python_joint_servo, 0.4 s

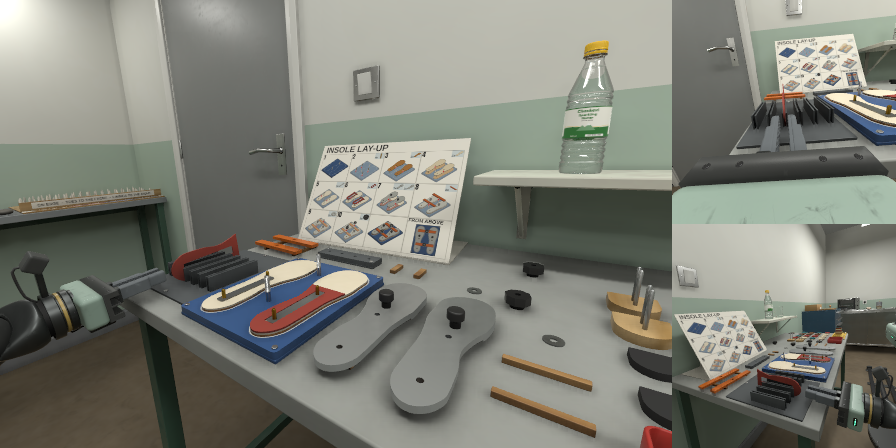R joints -76 83 2 66 -105 89 -30, 398 581 17, 100 -1 8, -1 -100 -1, 11. Torso joints 508. Base. Camera 171 -1 222, 78 58 -22, 59 -81 -3
arm.servo_j([-1.319, 1.454, 0.041, 1.149, -1.834, 1.552, -0.526])
arm.gripper.move(0.011)
torso.move(0.508)
base.move(0.000, 0.000, 0.000)

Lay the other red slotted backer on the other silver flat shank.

arm.servo_j([-1.286, 1.461, 0.015, 1.122, -1.855, 1.505, -0.537])
